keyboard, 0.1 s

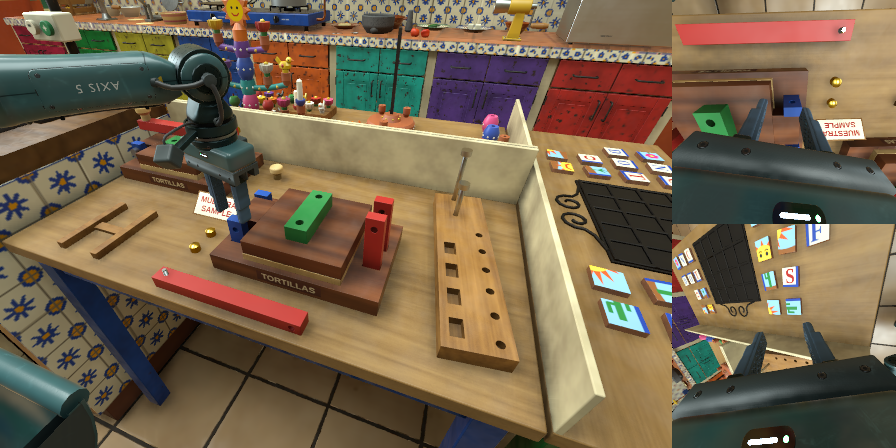R 424 195 205, 26 85 45, -22 51 -83, 52. L -172 303 432, 0 100 0, -82 0 57, 46. Base. Head 20 38. Camera 425, 0 61 79, 100 0 0

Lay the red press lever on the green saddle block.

L> d4 r1 s11 e8
